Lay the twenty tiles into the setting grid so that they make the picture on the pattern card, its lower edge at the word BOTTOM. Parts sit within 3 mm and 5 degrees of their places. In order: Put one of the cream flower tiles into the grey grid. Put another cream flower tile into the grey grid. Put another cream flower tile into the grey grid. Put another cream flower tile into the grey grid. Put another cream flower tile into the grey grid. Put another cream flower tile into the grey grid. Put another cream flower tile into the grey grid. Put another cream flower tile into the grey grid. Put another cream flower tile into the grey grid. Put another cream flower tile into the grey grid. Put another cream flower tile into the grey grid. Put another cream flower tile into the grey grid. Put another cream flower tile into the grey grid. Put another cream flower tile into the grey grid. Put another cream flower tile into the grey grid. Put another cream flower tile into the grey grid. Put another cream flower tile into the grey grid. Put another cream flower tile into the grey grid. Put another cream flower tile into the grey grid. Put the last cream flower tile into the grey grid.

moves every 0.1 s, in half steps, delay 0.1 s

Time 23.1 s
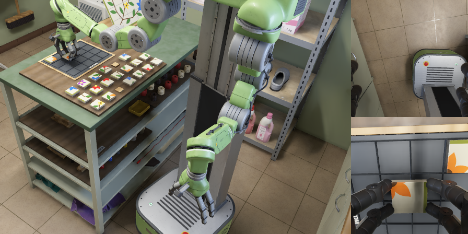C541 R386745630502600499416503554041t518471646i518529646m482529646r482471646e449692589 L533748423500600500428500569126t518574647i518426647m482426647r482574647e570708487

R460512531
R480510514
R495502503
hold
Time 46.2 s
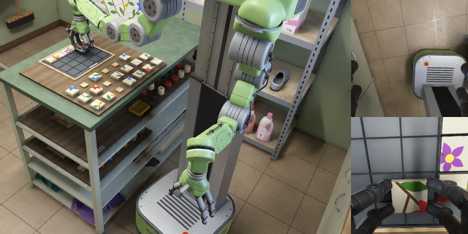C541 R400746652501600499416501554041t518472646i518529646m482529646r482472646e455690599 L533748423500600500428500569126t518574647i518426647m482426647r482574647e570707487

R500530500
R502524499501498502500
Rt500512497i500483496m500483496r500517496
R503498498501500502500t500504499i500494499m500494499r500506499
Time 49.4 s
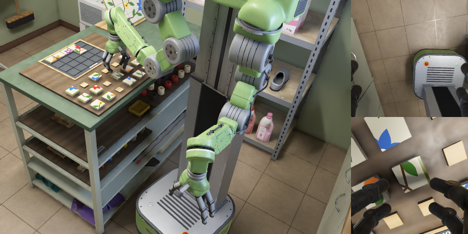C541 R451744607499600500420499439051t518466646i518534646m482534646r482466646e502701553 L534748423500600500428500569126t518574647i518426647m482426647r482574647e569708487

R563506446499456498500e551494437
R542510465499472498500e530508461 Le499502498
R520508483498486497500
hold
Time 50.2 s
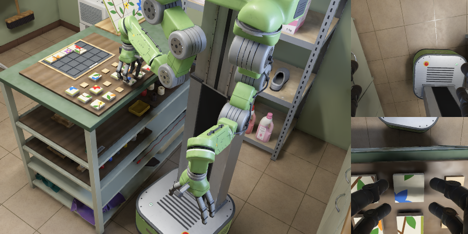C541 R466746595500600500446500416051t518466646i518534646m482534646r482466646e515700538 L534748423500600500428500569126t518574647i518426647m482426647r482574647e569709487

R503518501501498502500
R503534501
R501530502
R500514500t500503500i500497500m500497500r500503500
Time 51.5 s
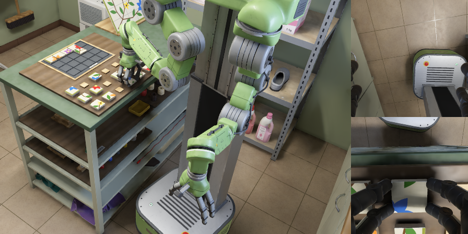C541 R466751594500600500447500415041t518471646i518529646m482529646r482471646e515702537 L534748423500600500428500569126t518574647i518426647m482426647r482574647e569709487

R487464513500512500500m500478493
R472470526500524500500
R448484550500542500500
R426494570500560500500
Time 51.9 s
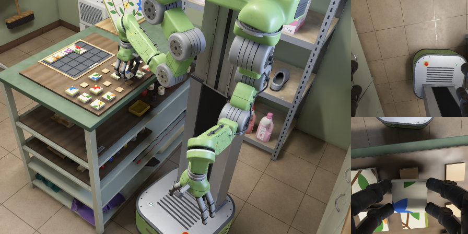C541 R462744598500600500436500423041t518471646i518529646m482528646r482471646e512701541 L534748423500600500428500569126t518574647i518426647m482426647r482574647e569709487

R412498583500570500500
R409498585500574500500e416504590
R407500586501576502500
R407498586502578503500
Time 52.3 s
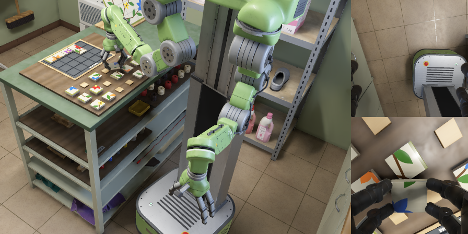C541 R443744616501600500406501465041t518471646i518529646m482528646r482471646e496704560 L533748423500600500428500569126t518574647i518426647m482426647r482574647e569709487

R409498585502578503500
R409496585501576502500
R411496581503574501500
R419498575504568502500
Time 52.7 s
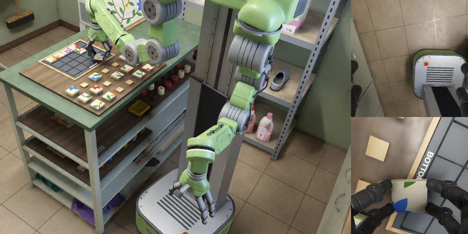C541 R423744634501600499402501522041t518471646i518529646m482528646r482471646e476704580 L533748423500600500428500569126t518574647i518426647m482426647r482574647e569709487

R441508557502552503500
R463514536502534503500
R486510515
R499502503502504503500
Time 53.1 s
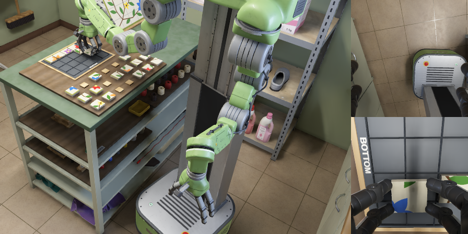C541 R411746645501600499415501553041t518471646i518529646m482528646r482471646e464701592 L533748424500600500428500569126t518574647i518426647m482426647r482574647e569709487

hold
hold
R501516502503500501500
R501528502
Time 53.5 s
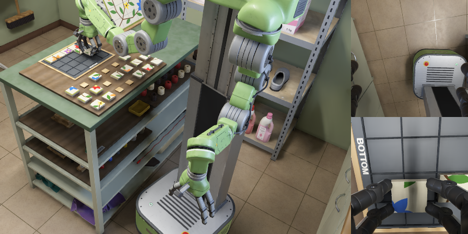C541 R411747645500600500416500554041t518471646i518529646m482528646r482471646e464702592 L533748423500600500428500569126t518574647i518426647m482426647r482574647e569709487

R502522499501500502500
R502508499t500512497i500483495m500483495r500518495
R504498500502500503500t500504499i500494499m500494499r500506499
R504492500503500505500t500499500i500501500m500501500r500499500
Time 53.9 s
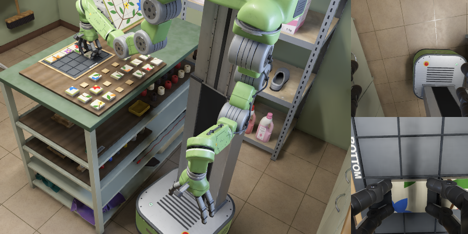C541 R411751645499600501416499554042t518471646i518529646m482529646r482471646e464704591 L533748423500600500428500569126t518574647i518426647m482426647r482574647e569709487

R503492498506500510500t500499500i500501500m500501500r500499500
R502494499509500515500t500498500i500501500m500501500r500498500
R495494503508500514500t500498500i500502500m500502500r500498500
R488494507506500510500t500497500i500503500m500503500r500497500
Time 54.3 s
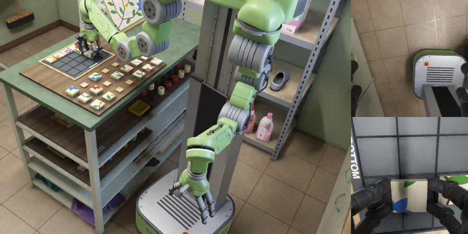C541 R411750645491599506416489554046t518469646i518531646m482531646r482469646e468706588 L533748423500600500428500569126t518574647i518426647m482426647r482574647e569709487

R484496512t500498500i500502500r500498500
R484498512
Ri500501500
hold
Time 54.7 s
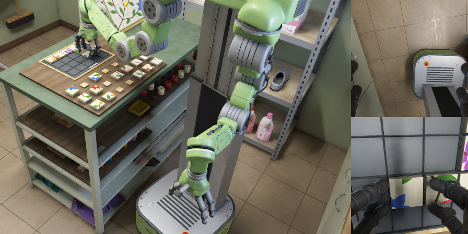C541 R407749648488599508417486554050t518467646i518533646m482533646r482467646e467706589 L533748423500600500428500569126t518574647i518426647m482426647r482574647e569709487

R502498499
hold
R503496498499500498500
R515480491492500486500
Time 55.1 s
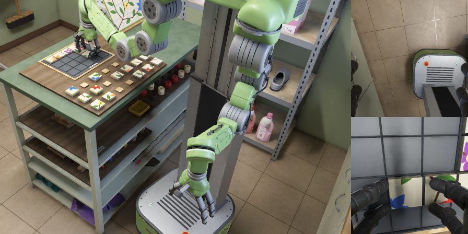C541 R407749648488599508417486554051t518467646i518534646m482533646r482467646e467706589 L533748423500600500428500569126t518574647i518426647m482426647r482574647e569709487

R525464483487500478500
R523470472490500483500
R521486457
R527496428e530512454
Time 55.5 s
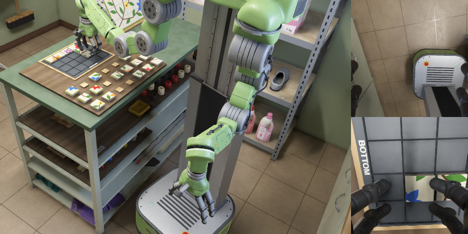C541 R411744643499600501416499554051t518467646i518534646m482533646r482467646e464702591 L533748424500600500428500569126t518574647i518426647m482426647r482574647e569709487

R532498402
R538500384
R539502379
R537500382
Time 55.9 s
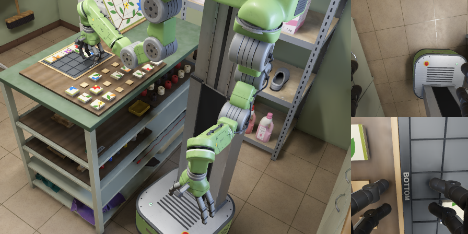C541 R418744621499600502416498554051t518467646i518534646m482533646r482467646e474707577 L534748423500600500428500569126t518574647i518426647m482426647r482574647e569708487

R535502391
R528506418
R517510448
R509510476
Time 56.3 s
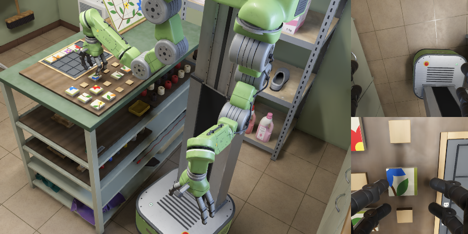C541 R424745601499600502416498554051t518467646i518534646m482533646r482467646e486710564 L534748423500600500428500569126t518574647i518426647m482426647r482574647e569708487

R505504492497500499500
hold
hold
R500520500497500499500
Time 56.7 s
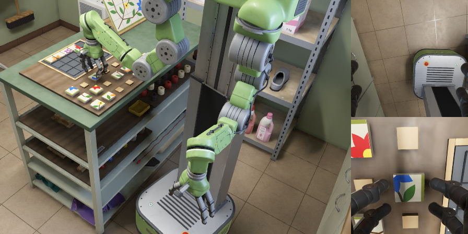C541 R425746599500600501416499554051t518467646i518534646m482533646r482467646e488710563 L533748423500600500428500569126t518574647i518426647m482426647r482574647e569708487

R500536500e502512499
R500528500e503506498
R502514499t500502500i500498500m500497500r500503500e503500498
R503506501500500500500t500505500i500495500m500495500r500505500
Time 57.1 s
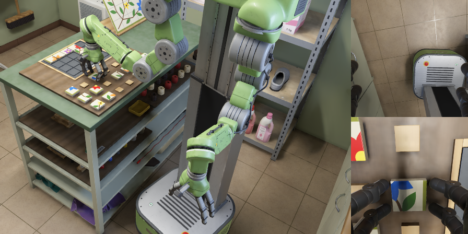C541 R425751599500600500416500554051t518467646i518534646m482533646r482467646e488712563 L533748423500600500428500569126t518574647i518426647m482426647r482574647e570708487

R503502501
Rt500505500i500495500m500495500r500505500
Rt500502499m500496499r500504499
Rt500508498i500487497m500487497r500513497
Rt500515496i500478494m500478494r500521494
R501496502t500516495i500476492m500476492r500524492
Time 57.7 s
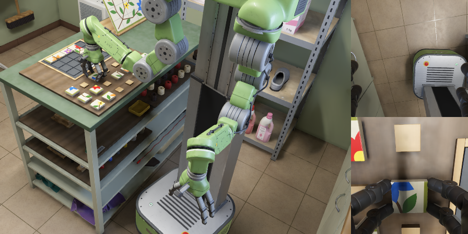C541 R425752599500600500416500554042t518471646i518529646m482529646r482471646e488712563 L533748423500600500428500569126t518574647i518426647m482426647r482574647e570708487

R500482500i500477493m500477493r500523493
R501466502500498500500
R501464506500488500500
R502470511500472500500
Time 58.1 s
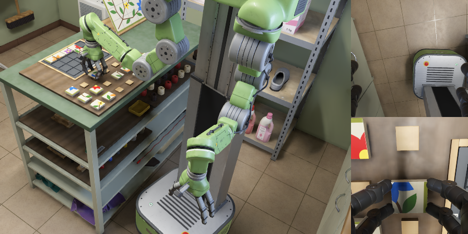C541 R425747599500600500415500552041t518471646i518529646m482529646r482471646e488710563 L533748423500600500428500569126t518574647i518426647m482426647r482574647e570708487

R501482521500450500500
R500492531500432500500
R498498536500420500500
R498500539500414500500
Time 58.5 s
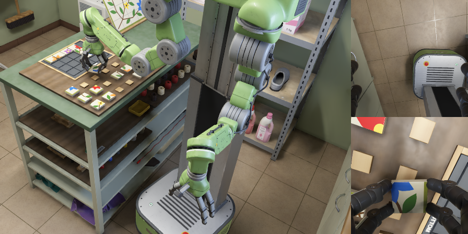C541 R424744604500600500401500514041t518472646i518529646m482529646r482471646e486706565 L533748423500600500428500569126t518574647i518426647m482426647r482574647e570708487

R498500539500412500500
R499498538500410500500
R499496538500410500500
R499498538500412500500
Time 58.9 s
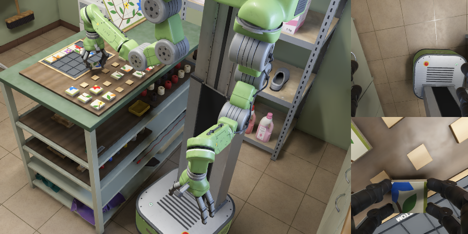C541 R424744612501600499413500450041t518472646i518529646m482529646r482471646e483702568 L533748423500600500428500569126t518574647i518426647m482426647r482574647e570708487

R499498538501412502500
R498498539501412502500
R499498538500412500500
R499498538500412500500
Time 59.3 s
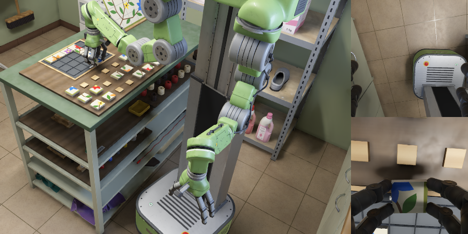C541 R423744621501600500462500407041t518472646i518529646m482529646r482471646e480698572 L533748423500600500428500569126t518574647i518426647m482426647r482574647e570708487

R499498538501412502500
R499498538501410502500
R498498536501410502500
R499498538501412502500
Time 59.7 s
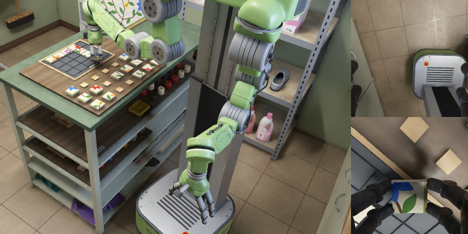C541 R422745629501600500528499404041t518472646i518529646m482529646r482471646e477694576 L533748423500600500428500569126t518574647i518426647m482426647r482574647e570708487

R498498536501416502500
R499498533503424501500
R500506523503442501500
R502514515500462500500
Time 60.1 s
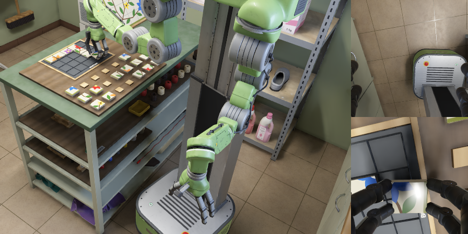C541 R422745637500600500577500436041t518472646i518529646m482529646r482471646e475691581 L533748423500600500428500569126t518574647i518426647m482426647r482574647e570708487

R501510506500482500500
hold
R502498499
R502498499501500502500
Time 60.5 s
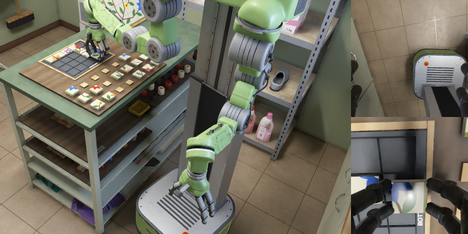C541 R422747638500600500584500446041t518472646i518529646m482529646r482471646e474691582 L533748423500600500428500569126t518574647i518426647m482426647r482574647e570708487

hold
hold
R504512500
R505526501
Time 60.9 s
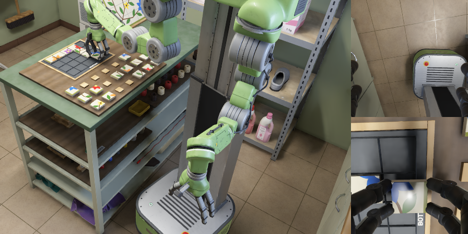C541 R421747638500600501584501446041t518472646i518529646m482529646r482471646e475691582 L533748423500600500428500569126t518574647i518426647m482426647r482574647e570708487

R504522500
Rt500512497i500483495m500483495r500517495
R503498498501500502500t500504499i500494499m500494499r500506499
R503494498503500505500t500499500i500501500m500501500r500499500
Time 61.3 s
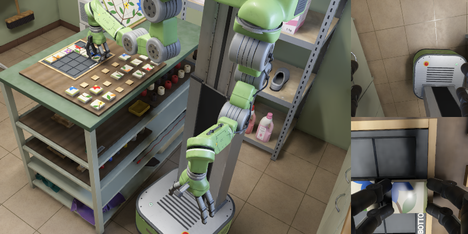C541 R422751638500600501584501446042t518471646i518529646m482529646r482471646e475693582 L533748423500600500428500569126t518574647i518426647m482426647r482574647e570708487

R503492498506500510500t500499500i500501500m500501500r500499500
R502492499509500515500t500498500i500501500m500501500r500498500
R496494505508500514500t500498500i500502500m500502500r500498500
R487494510506500510500t500498500i500502500m500502500r500498500
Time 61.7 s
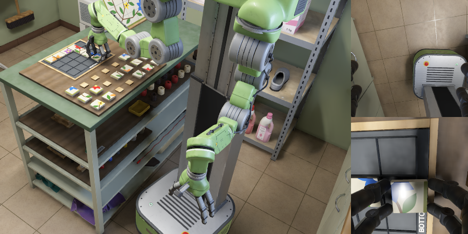C541 R422750638492599506584510446046t518469646i518531647m482531646r482469646e478695579 L533748423500600500428500569126t518574647i518426647m482426647r482574647e570708487

R484496512i500502500m500502500r500498500
R485500509t500499500i500502500
R490500506t500499500m500501500
Rr500499500
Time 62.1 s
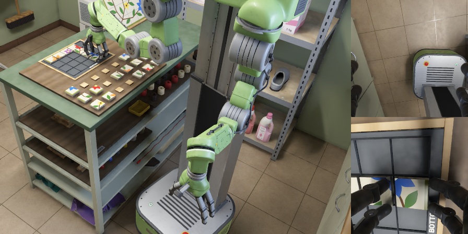C541 R418749640489599507583514446050t518467646i518533646m482533646r482467646e478695579 L533748423500600500428500569126t518574647i518426647m482426647r482574647e570708487

Rm500501500
hold
R503494498499500498500
R514478492493500488500
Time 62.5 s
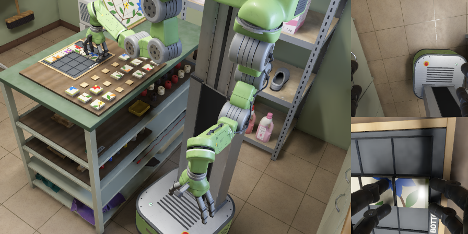C541 R418749640489599507583514446051t518467646i518534646m482534646r482466646e477695580 L533748423500600500428500569126t518574647i518426647m482426647r482574647e570708487

R524462486485500479500
R519460489487500482500
R507468496
R504480500
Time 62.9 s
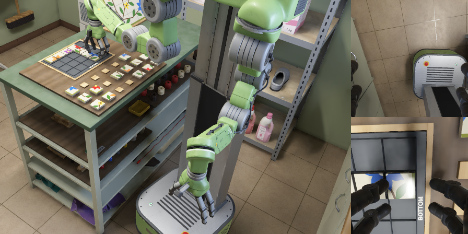C541 R422743638500600500584500446051t518467646i518534646m482534646r482466646e474690582 L533748423500600500428500569126t518574647i518426647m482426647r482574647e570708487

hold
hold
hold
hold
B494499504
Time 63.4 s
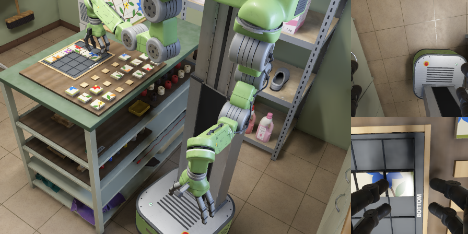C541 R422741638500600500584500446051t518467646i518534646m482534646r482466646e474688583 L533748423500600500428500569126t518574647i518426647m482426647r482574647e570708487

B485498510
B474496517
B464495524
B454493530
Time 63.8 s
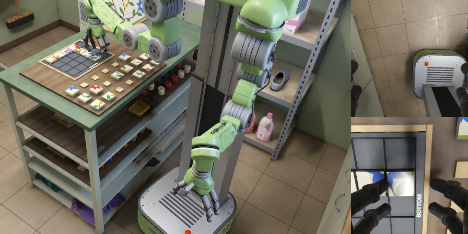C541 R422741639500600500586500448051t518467646i518534646m482534646r482466646e476688586 L539749427501600501426500567126t518574647i518426647m482426647r482574647e574708493

B447492534
B442490538
R499500498 B439490541
B437489542
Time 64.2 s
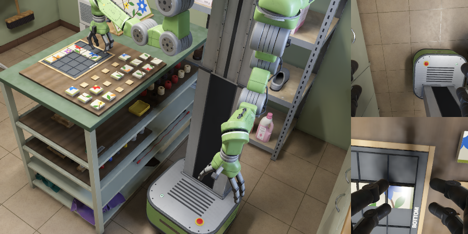C541 R426741645500600500590500457051t518467646i518534646m482534646r482466646e484688597 L564748446500600500419500559126t518574647i518426647m482426647r482574647e591708514

B437489541
B439489540
B443491538
B449492534
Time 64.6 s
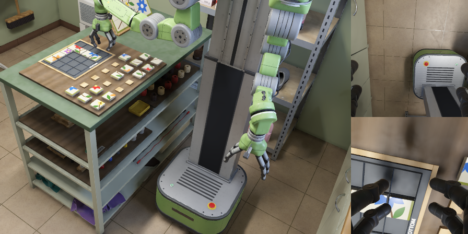C541 R427741652500600500595500469051t518467646i518534646m482534646r482466646e492688611 L589748472500600500413500549126t518574647i518426647m482426647r482574647e608708543

B457493529
B466494523
B476497516
B486498509
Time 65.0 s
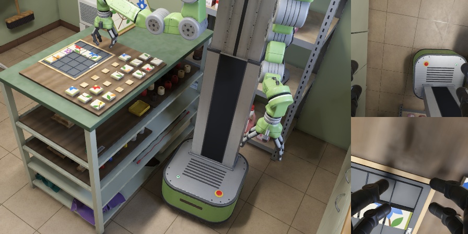C541 R429741658500600499597500477051t518467646i518534646m482534646r482466646e496688622 L606748493500600500409500541126t518574647i518426647m482426647r482574647e618708564

hold
hold
hold
hold
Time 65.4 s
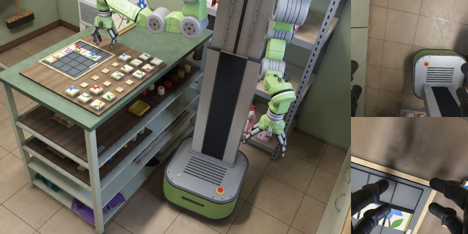C541 R428741658500600500598500479051t518467646i518534646m482534646r482466646e497688624 L608748496500600500408500539126t518574647i518426647m482426647r482574647e620708568

hold
hold
R503500486500502500500
R502500461500504500500
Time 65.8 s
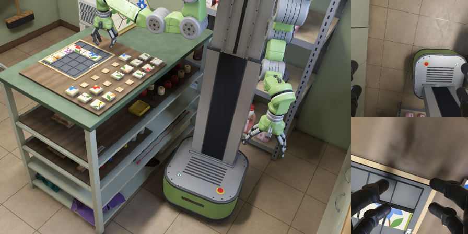C541 R428741658500600500598500479051t518467646i518534646m482534646r482466646e497688624 L608748496500600500408500539126t518574647i518426647m482426647r482574647e620708568

R504502430500508500500
R505502404500512500500
R505504387500514500500
R504506383500514500500
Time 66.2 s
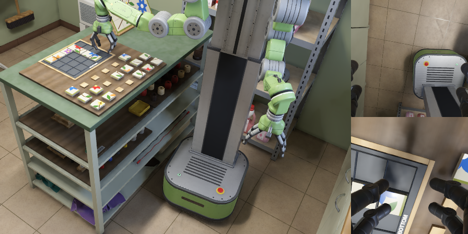C541 R429742644500600500596500473051t518467646i518534646m482534646r482466646e500691618 L608748496500600500408500539126t518574647i518426647m482426647r482574647e620708568

R506506382498514501500
R506506382498516501500
R505506380497516499500
R503506381497514499500
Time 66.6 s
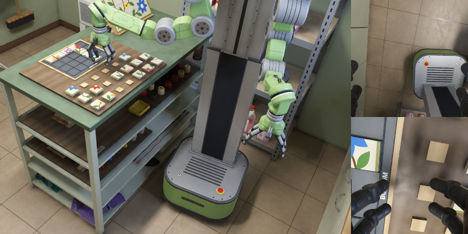C541 R429743619499600501593501463051t518467646i518534646m482534646r482466646e505694611 L608748496500600500408500539126t518574647i518426647m482426647r482574647e620708568

R503504381498514501500
R503500381498514501500
R505498387497514499500
R504498397497514499500
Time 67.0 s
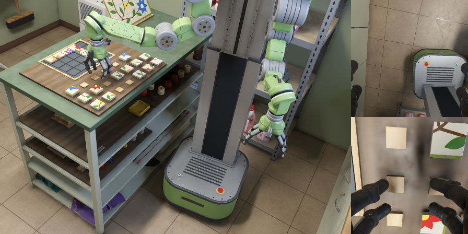C541 R430744593499600501588501453051t518467646i518534646m482534646r482466646e505697604 L608748496500600500408500539126t518574647i518426647m482426647r482574647e620708568

R503504424498510501500
R503508451498506501500
R503506477
R501500495
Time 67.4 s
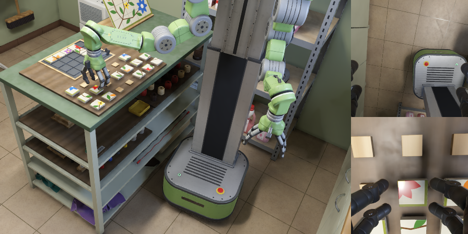C541 R431745575500600501584501446051t518467646i518534646m482534646r482466646e502698599 L608748495500600500408500539126t518574647i518426647m482426647r482574647e620708568

hold
hold
R499504498
R500510496
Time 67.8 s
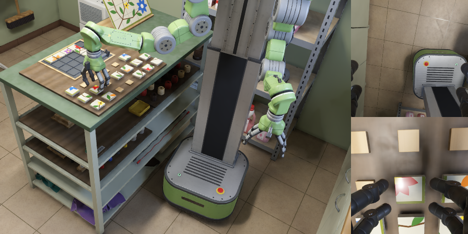C541 R431745574500600500584501446051t518467646i518534646m482534646r482466646e502698599 L608748496500600500408500539126t518574647i518426647m482426647r482574647e620708568

R501520497499498498500
R503526501
R501520502
R501510502t500502500i500497500m500497500r500502500
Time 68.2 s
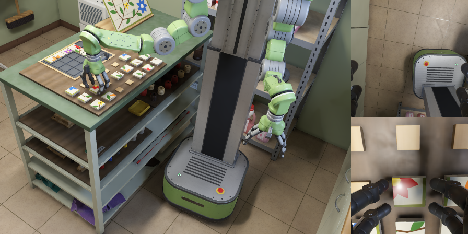C541 R430750573501600500585499447051t518467646i518534646m482534646r482466646e502700599 L608748495500600500408500539126t518574647i518426647m482426647r482574647e620708568

R501504502t500504500i500495500m500495500r500505500
Rt500504500
R503500501t500504500i500495500m500495500r500505500
Rt500502500
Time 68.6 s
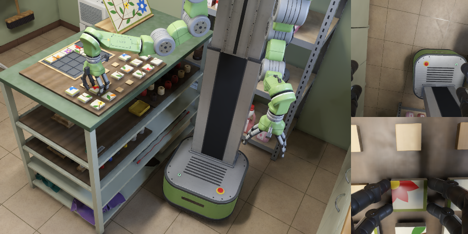C541 R430751573500600500585500447044t518470646i518530647m482530647r482470647e502701599 L608748496500600500408500539126t518574647i518426647m482426647r482574647e620708568

Rt500508498i500487497m500488497r500512497
Rt500514496i500479494m500479494r500521494
R501496502t500517495i500477492m500477492r500524492
R501482502
R500466504500504500500i500478493m500478493r500523493
R498462515500514500500
